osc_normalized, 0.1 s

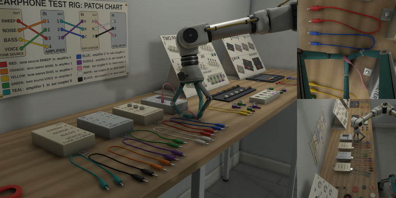R 560 -347 -20, -21 8 -98, 91 -34 -22, 14, tips 0 -18 165, 10 5 166, -9 5 166. Base. Camera 68 509 318, 62 -75 -25, -77 -64 0

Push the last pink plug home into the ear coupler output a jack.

[0.001, -0.002, 0.007, 0.000, 0.000, 0.000, 1.00, 0.000, 0.007, -0.004, -0.007, -0.004, -0.007, 0.010, -0.007, -0.008, 0.000, 0.000, 0.000]
